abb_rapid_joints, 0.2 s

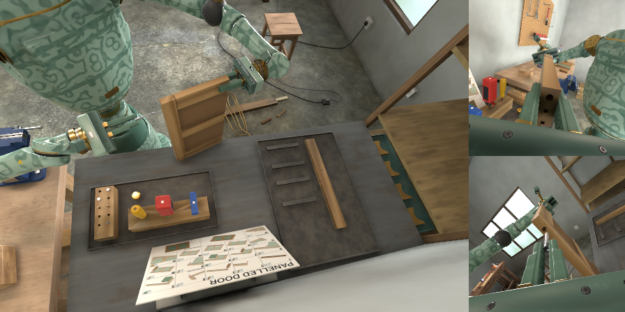R joints 30 55 -34 129 -81 24 -18, 426 -88 366, 40 92 2, 81 -34 -47, 8. L joints 83 33 -80 45 -54 126 -139, 529 163 380, -39 -92 1, -92 39 0, 19. Torso joints 394. Base. Camera 823 -255 961, -18 40 -90, 79 61 11
T_ROB_R: MoveAbsJ [30.1,54.8,-33.7,129.3,-80.7,23.7,-17.9], vmax, fine, tool0;
T_ROB_R: g_MoveTo 8.5;
T_ROB_L: MoveAbsJ [83.4,32.6,-80.4,44.9,-54.1,126.1,-139.0], vmax, fine, tool0;
T_ROB_L: g_MoveTo 19.3;
Set_torso [393.6];
Set_base [0.0,0.0,0.0];

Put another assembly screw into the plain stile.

T_ROB_R: MoveAbsJ [29.6,54.6,-33.3,129.4,-80.9,23.8,-18.1], vmax, fine, tool0;
T_ROB_R: g_MoveTo 0.0;
T_ROB_L: MoveAbsJ [83.1,32.4,-80.3,44.9,-53.7,126.2,-139.1], vmax, fine, tool0;
T_ROB_L: g_MoveTo 0.4;
